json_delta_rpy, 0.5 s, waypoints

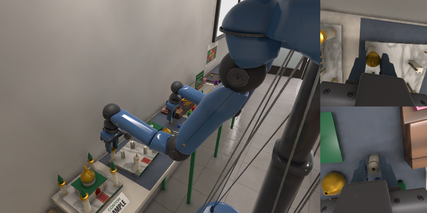R 521 -199 51, 17 -1 -99, -6 -100 0, 29. L 592 247 93, 18 -1 -98, -7 -100 0, 29. Base. Camera -12 735 754, 48 -72 -50, -84 -55 -1

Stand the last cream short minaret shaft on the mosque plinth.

{"right": {"position": {"x": 0.2, "y": 0.0, "z": 9.7}, "grip": 0.00}, "left": {"position": {"x": 0.5, "y": -0.1, "z": 10.2}, "rotation": {"roll": 0.0, "pitch": 0.1, "yaw": 0.0}, "grip": 0.46}}
